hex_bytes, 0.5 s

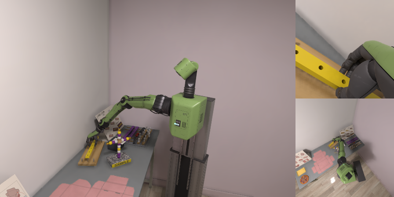R -422 813 1369, 4 100 -1, -100 4 -4, 24, tips 14 27 124, 23 66 125, 6 66 125, -10 43 56. Base. Camera 895, 2 26 96, 100 -6 0

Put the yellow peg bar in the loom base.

7FE8008417C57F7800E7B800800800800800800800800800800800800800800800
